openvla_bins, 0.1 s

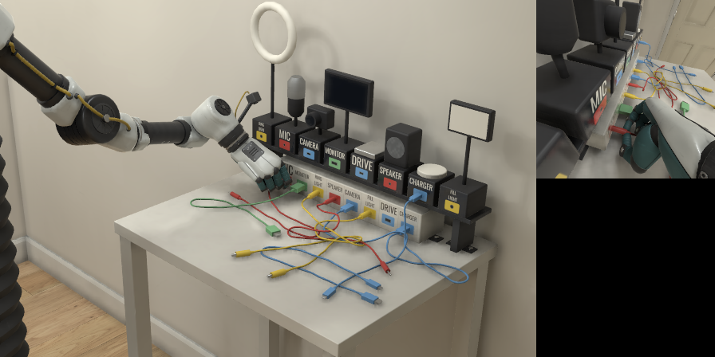R 27 19 1910, 35 68 64, 66 31 -68, 0, tips 14 36 105, 19 53 107, 7 45 63, -10 42 56, -22 41 51. Base. Camera 809, 1 -91 -41

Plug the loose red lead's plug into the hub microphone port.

128 127 128 128 128 128 0 128 128 128 128 128 128 128 128 128 128 128 128 128 128 128 128 128 128
